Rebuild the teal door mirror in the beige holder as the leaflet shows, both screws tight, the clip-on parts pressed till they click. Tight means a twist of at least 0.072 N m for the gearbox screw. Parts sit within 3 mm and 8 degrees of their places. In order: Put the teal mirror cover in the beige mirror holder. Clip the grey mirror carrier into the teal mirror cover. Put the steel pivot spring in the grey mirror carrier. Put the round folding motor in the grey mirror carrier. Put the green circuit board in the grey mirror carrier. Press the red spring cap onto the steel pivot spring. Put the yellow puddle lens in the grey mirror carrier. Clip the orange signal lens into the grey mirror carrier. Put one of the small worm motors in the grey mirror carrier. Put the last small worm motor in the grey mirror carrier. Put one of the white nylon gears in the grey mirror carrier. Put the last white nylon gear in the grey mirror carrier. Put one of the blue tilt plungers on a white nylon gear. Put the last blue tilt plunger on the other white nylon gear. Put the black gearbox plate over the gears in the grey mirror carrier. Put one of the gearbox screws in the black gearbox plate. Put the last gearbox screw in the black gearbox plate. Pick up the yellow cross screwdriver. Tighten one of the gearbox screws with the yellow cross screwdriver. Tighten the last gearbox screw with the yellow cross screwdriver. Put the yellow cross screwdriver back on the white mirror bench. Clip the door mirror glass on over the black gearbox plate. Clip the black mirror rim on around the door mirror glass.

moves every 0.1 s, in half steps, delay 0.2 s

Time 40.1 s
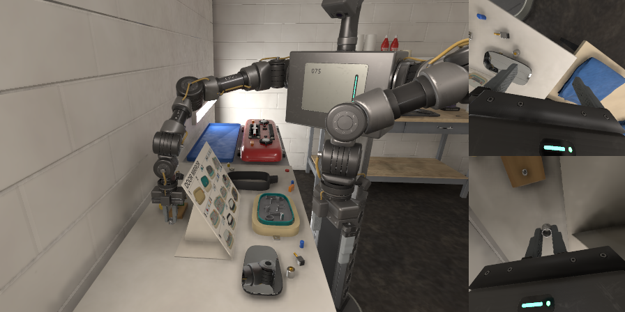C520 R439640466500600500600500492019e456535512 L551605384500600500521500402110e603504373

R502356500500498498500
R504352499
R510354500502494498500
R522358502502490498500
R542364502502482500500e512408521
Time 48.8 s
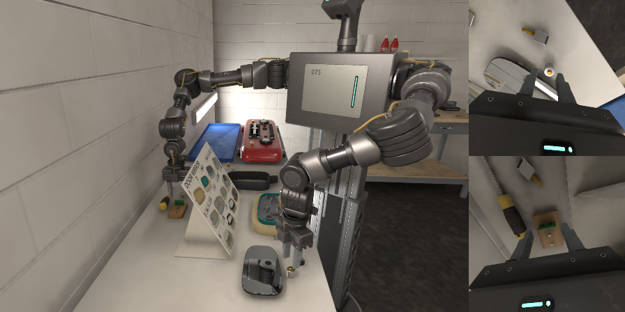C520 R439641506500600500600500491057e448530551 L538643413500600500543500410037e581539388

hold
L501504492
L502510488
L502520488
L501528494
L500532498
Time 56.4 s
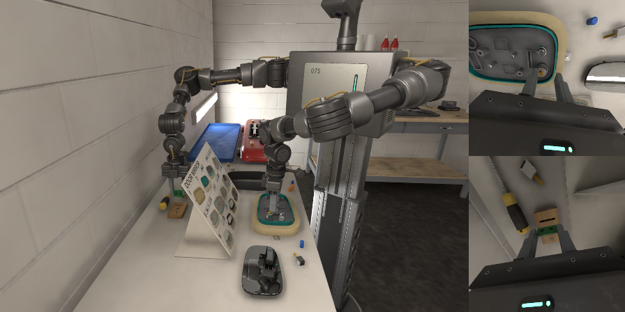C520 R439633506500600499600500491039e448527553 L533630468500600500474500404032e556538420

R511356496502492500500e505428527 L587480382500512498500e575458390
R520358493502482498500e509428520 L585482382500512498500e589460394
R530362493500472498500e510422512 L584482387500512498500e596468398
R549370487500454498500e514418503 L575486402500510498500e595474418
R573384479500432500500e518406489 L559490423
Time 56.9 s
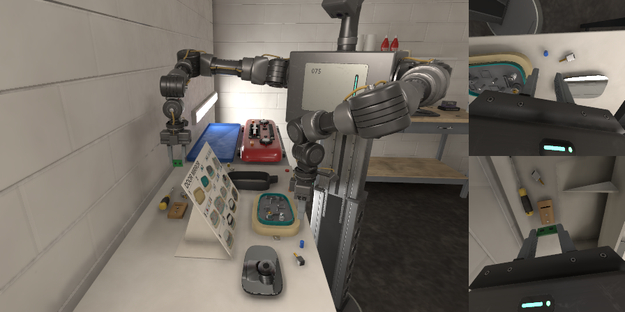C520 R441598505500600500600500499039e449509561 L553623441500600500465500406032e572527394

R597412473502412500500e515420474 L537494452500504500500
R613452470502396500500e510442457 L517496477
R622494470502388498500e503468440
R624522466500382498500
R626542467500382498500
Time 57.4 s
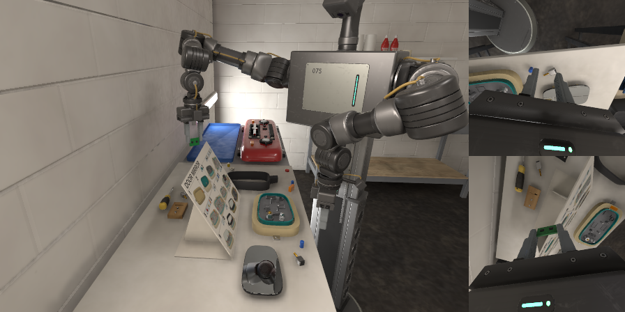C520 R462577500499600500580501559039e452491558 L564621427500600500461500408032e588523380

R627554465500382498500 L500500500
R629562465500382498500e508522361
R629566465500384498500
R626568467500384498500
R626568467500386498500
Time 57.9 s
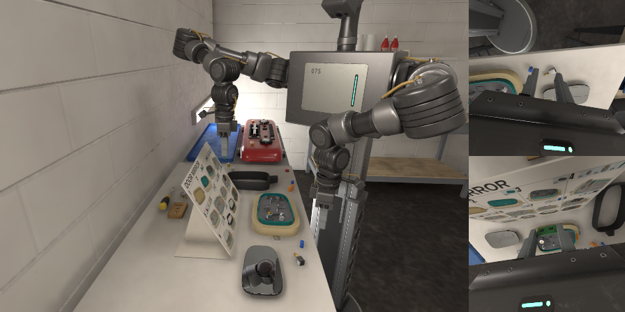C520 R491589492499600500496500600039e452491533 L563621428500600500461500408032e588523380

R622574468500388498500
R620578469498392500500e576586341 L500500500
R609590471498400500500e582600365
R600600474498408500500
R583612479500424500500
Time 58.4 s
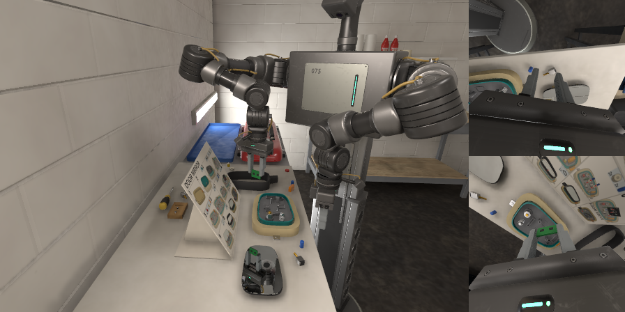C520 R520606484500600500418500557039e464507494 L563621428500600500461500408032e588523380

R564618483498442500500
R538610491498462500500
R519588495498480500500
R504556499
R500526500e497530514
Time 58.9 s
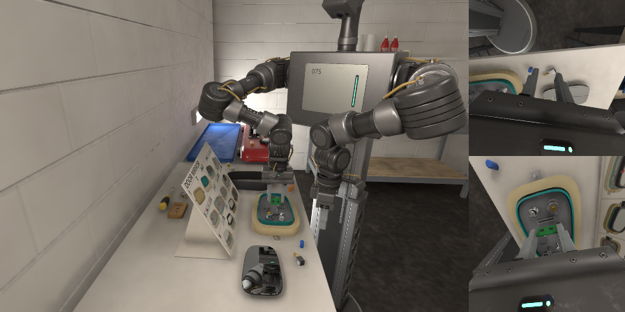C520 R536632480500600500400500508039e480536477 L563621427500600500461500408032e588523380

R498508502500500500500
hold
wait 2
R500502500
R500506498
R500510498
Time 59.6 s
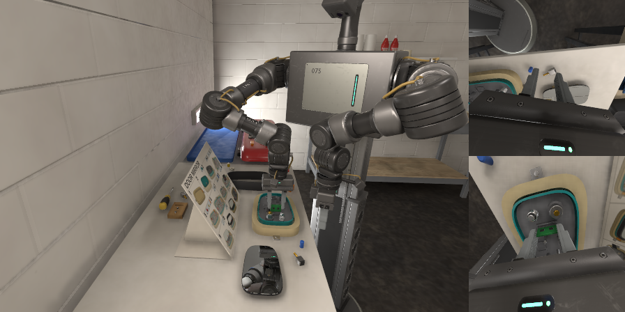C520 R536638480500600500400500507039e481544479 L563621428500600500461500408032e588523380

R500512500
R500512502
R500512500
R500512500
R500510500
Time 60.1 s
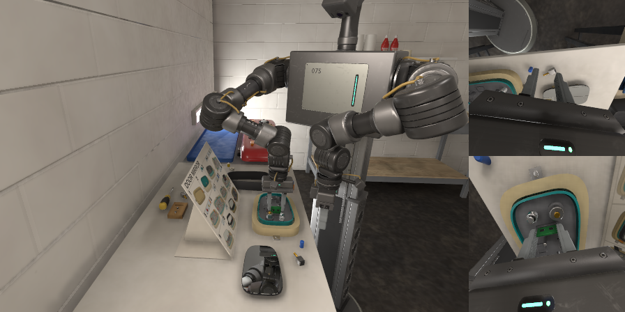C520 R536640480500600500400500507039e481545480 L563621428500600500461500408032e588523380

hold
hold
R500502500500500500510
R500500500500500500509
hold
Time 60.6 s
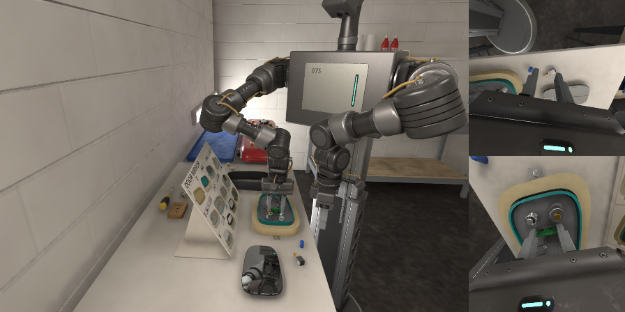C520 R536642479500600500400500507039e481547481 L563621428500600500461500408032e588523380

R500500500
R500494500
R500478500
R500456500
R500434500
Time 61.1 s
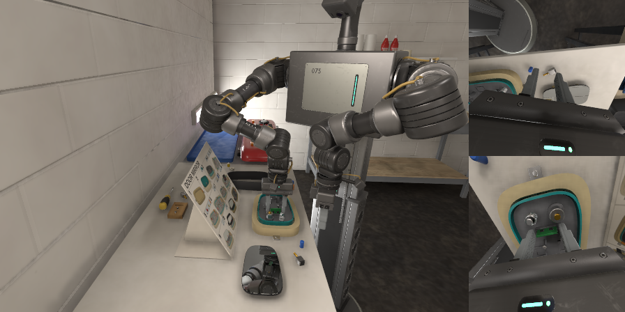C520 R536641480500600500400500507048e480547481 L563621428500600500461500408032e588523380

R500424500
R502432500
R502452502
R500476500
hold
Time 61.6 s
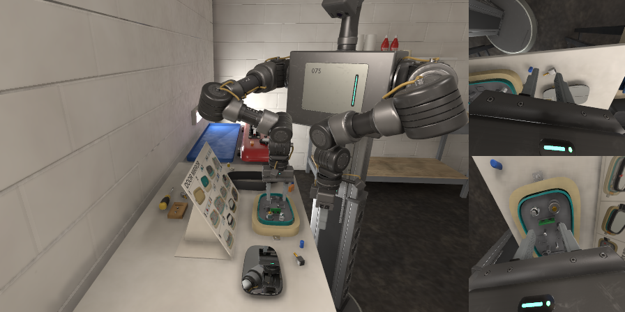C520 R536627479500600500400500507048e480535477 L563621428500600500461500408032e588523380

hold
R500500500
hold
B495500495
B484500484
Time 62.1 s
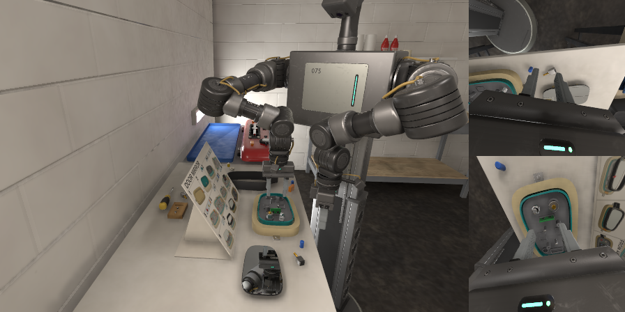C520 R536624479500600500400500507048e480532476 L563621428500600500461500408032e588523380

B469501469
R504498511 B456502455
B446503446
L504494513 B439503442
B437503441
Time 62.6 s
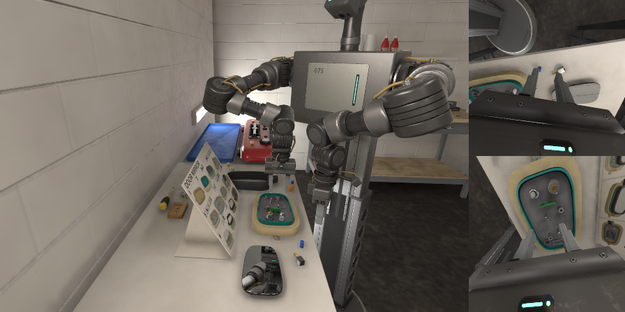C520 R541625491500600501401500515048e485532494 L564621438500600501454501411032e586523390

B442503445
L499502492500500500500 B450503451
B461502463
B474501478
L497502495 B489501492
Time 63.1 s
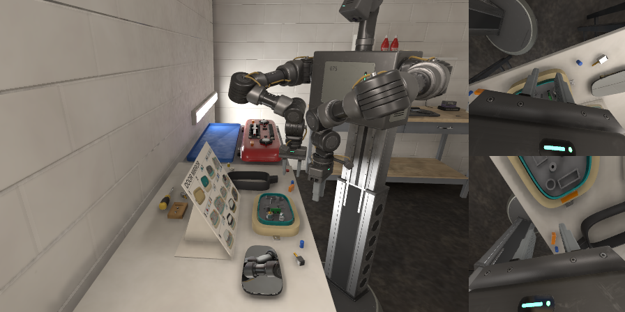C520 R561624527500600500406500534048e505532538 L572620469500600500437500422032e582523417

R495500493
hold
hold
hold
L505498505
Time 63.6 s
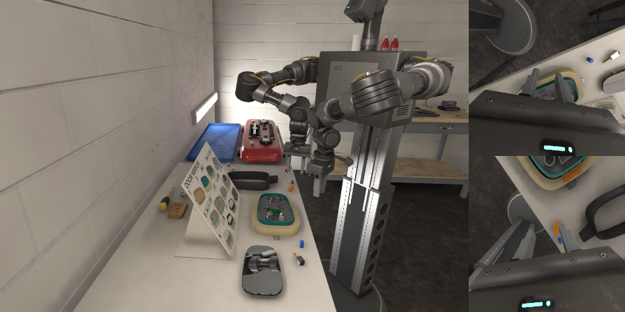C520 R565624532500600500408500538048e511532547 L574621474500600500434500425032e583523422

hold
hold
hold
R500506510500518500492e499486494 L510484481 B500500500
R503510529500540500500e503488494 L523464464
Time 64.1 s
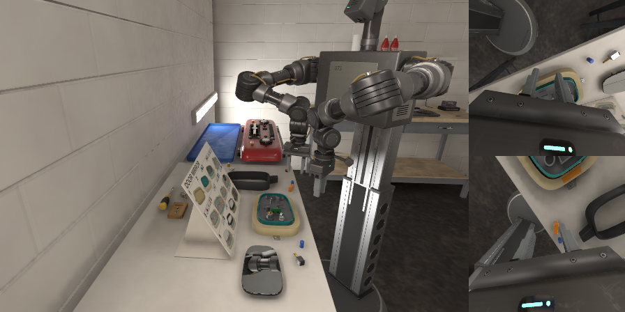C520 R565624533500600500408500538048e511532547 L575621475500600500434500425032e583523422

R506514546500562500500e497502506 L540438438
R509516552500572500500e495522515 L548428426
R508518554500578500500e495528517 L544434429
R504520554502578500500e497530518 L532452449
R504520558502580500500e494532519 L517474473
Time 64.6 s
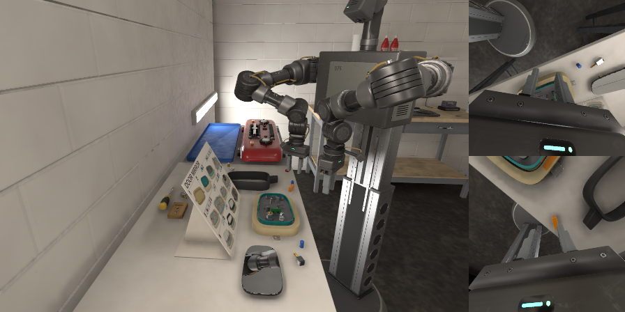C520 R566627540500600500426500568040e510532548 L580611465500600500434500425032e592514412

R504522558500580500500e493540527
R505520560500582500500e495540529
R505520558500582500500
R506520556500580500500
R506520554500580500500
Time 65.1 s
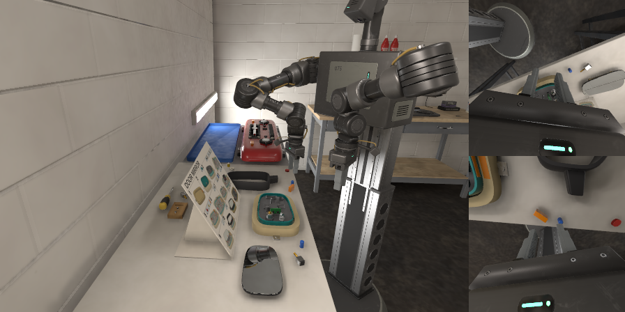C520 R567631553500600500483500599040e509541553 L585604458500600500434500425032e600508406

R506520556502580500500
R506518556502580500500
R505520558500574500500
R505520560500566500500
R507520572500542500500e490528565 L500500500
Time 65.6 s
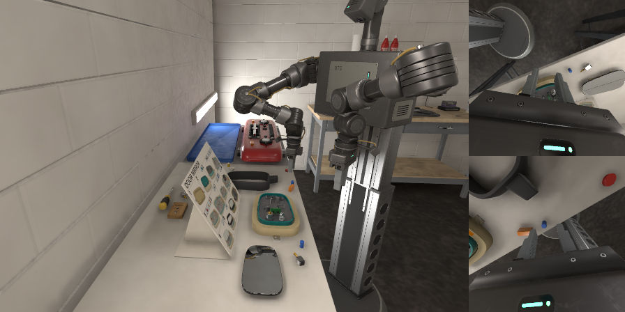C520 R568636566500600500548500588040e509549561 L585605458500600500434500425032e600508406

R507518583e486528595
R508518589e489538648
R510520587e503548724
R511522583e530540774
R511522581500500500500
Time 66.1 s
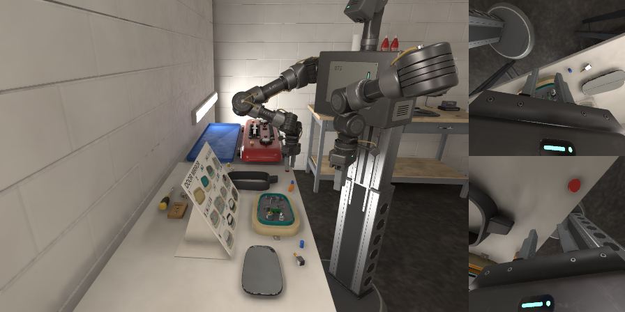C520 R570641583500600500572500569040e506557581 L585605457500600500434500425032e600508406

R508524575
R505524560
R500524545
R496516522
hold
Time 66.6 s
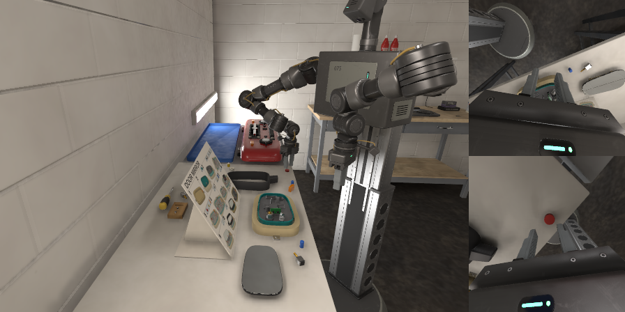C520 R572647602501600501572499569040e522560643 L585604458500600500434500425032e600508406

hold
hold
hold
hold
hold
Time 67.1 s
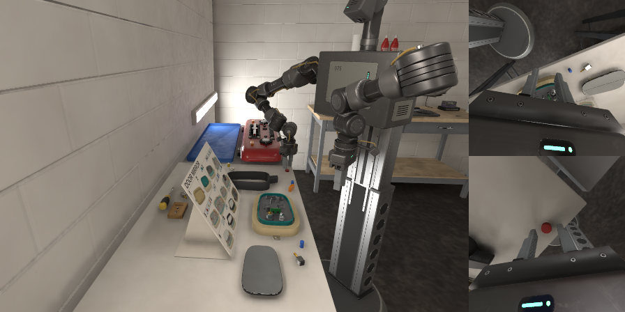C520 R572649605500600501572499569040e530557655 L585605458500600500434500425032e600508406

R504500501
hold
L500498500
R500498498 L502498500
hold
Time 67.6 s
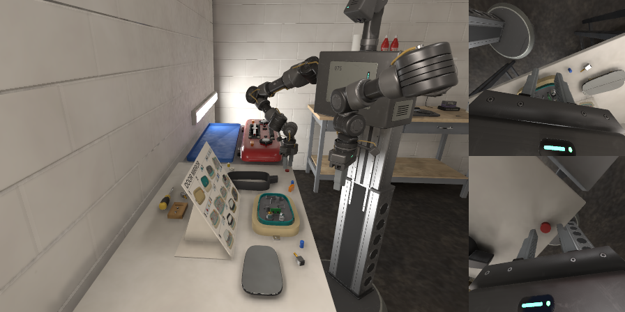C520 R572649605500600500572500569040e530557655 L585605458500600500434500425032e600508406

hold
R500506498
R499514496
R497522495500500502500
R496524497
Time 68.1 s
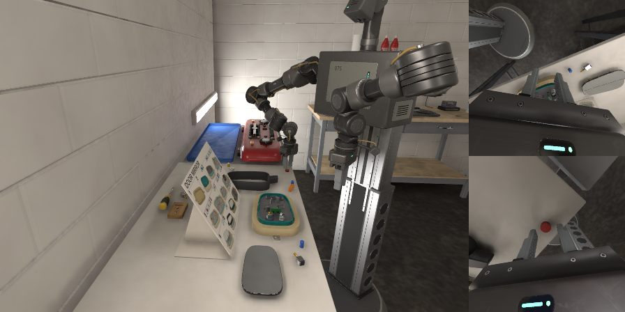C520 R572649605500600500572500569040e530557655 L585604458500600500434500425032e600508406

R498520500
R500512500
hold
hold
hold
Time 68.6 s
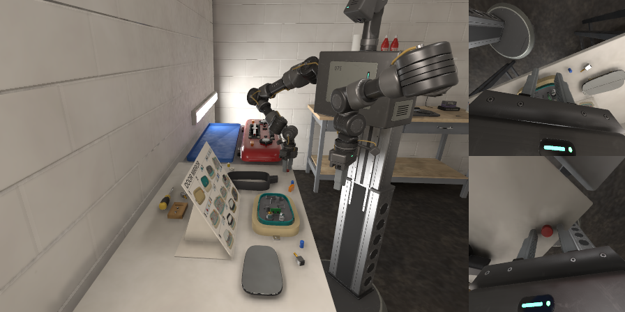C520 R572654604500600500572500569040e532560655 L585604458500600500434500425032e600508406

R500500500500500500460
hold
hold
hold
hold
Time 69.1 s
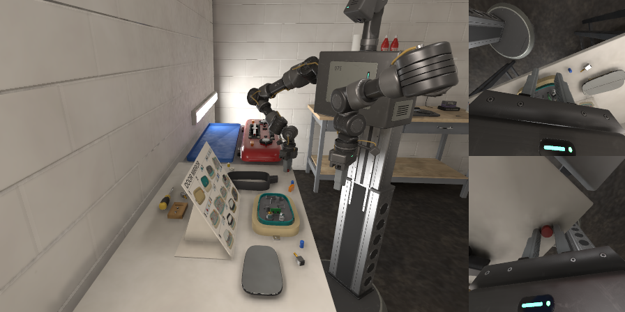C520 R572654604500600500572500569023e532559655 L585604458500600500434500425032e600508406

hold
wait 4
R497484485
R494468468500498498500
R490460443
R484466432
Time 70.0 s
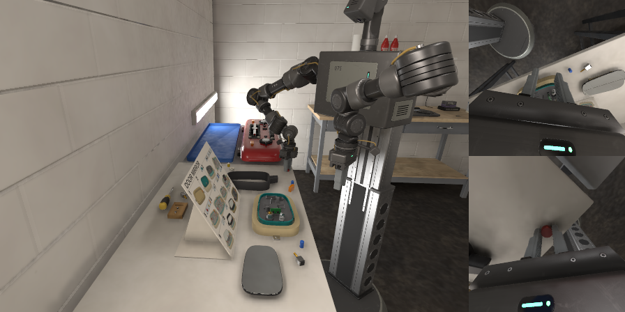C520 R572652603500600499572501569021e531560655 L585604458500600500434500425032e600508406

R474474420502496500500
R471478413504494501500e419498269
R474482412504494503500e438476277
R476482410e455460303
R476484408502496500500e479454352
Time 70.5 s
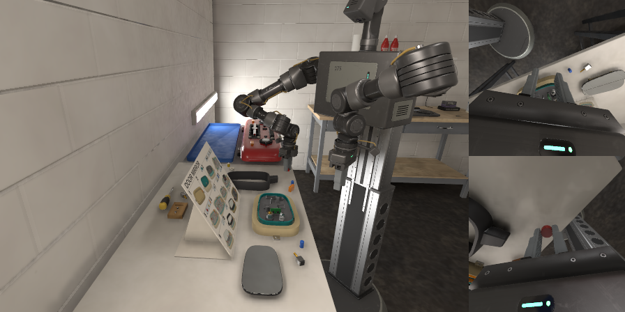C520 R568645585501600499570500571021e512564616 L585605458500600500434500425032e600508406

R479486407502496500500
R479486407500496500500
R479486407500496500500
R479486405498496500500
R479488405498494500500
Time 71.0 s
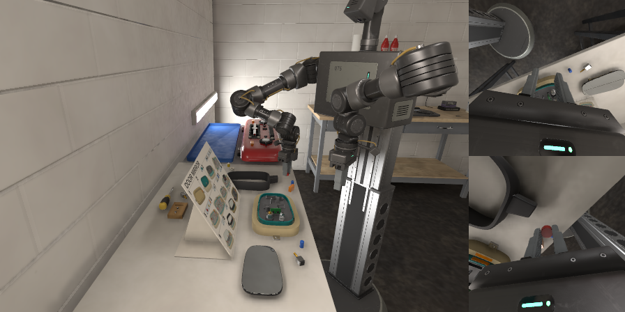C520 R562641563500600500568500574021e506555580 L585604458500600500434500425032e600508406

R479488405
R479488407500496500500
R479486407500496500500
R479486405
R479486405498496500500e512468447
